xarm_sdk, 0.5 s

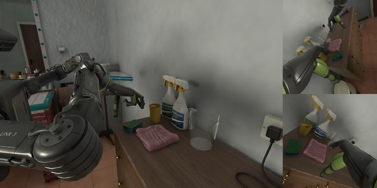R 487 -168 188, 21 -1 -98, 97 -11 21, 96, tips 15 -10 124, 24 104 125, 7 103 125, -10 40 66, -21 39 59. L 442 110 209, 10 -15 -98, -54 82 -18, 96, tips 15 9 124, 24 -103 125, 7 -102 126, -10 -40 66, -22 -39 60. Camera 282 -696 427, 43 86 -29, 89 -45 -2
right.set_servo_cartesian([487.3, -168.1, 188.4, 168.0, -0.9, 83.5])
right.set_gripper_position(850)
right.move_thumb(14.8, -10.0, 123.6)
right.move_index(23.9, 103.7, 125.0)
right.move_middle(6.8, 103.1, 125.4)
right.move_ring(-9.8, 40.0, 65.9)
right.move_little(-21.4, 39.5, 59.1)
left.set_servo_cartesian([441.6, 110.0, 209.3, -169.6, 0.1, -146.4])
left.set_gripper_position(850)
left.move_thumb(14.8, 9.3, 123.9)
left.move_index(24.1, -103.1, 125.1)
left.move_middle(6.5, -102.3, 125.5)
left.move_ring(-9.6, -40.2, 65.9)
left.move_little(-21.5, -39.3, 60.0)

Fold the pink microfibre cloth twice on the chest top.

right.set_servo_cartesian([472.4, -177.5, 202.4, 167.7, -0.8, 88.0])
right.move_thumb(14.8, -12.2, 123.1)
right.move_index(23.9, 105.8, 124.3)
right.move_middle(5.8, 106.0, 125.3)
right.move_little(-20.7, 39.5, 58.2)
left.set_servo_cartesian([441.5, 109.7, 209.4, -169.6, 0.2, -146.4])
left.move_thumb(14.8, 11.6, 123.2)
left.move_index(24.0, -105.3, 124.2)
left.move_middle(6.5, -105.6, 125.5)
left.move_ring(-9.6, -40.2, 65.4)
left.move_little(-21.4, -39.3, 60.0)
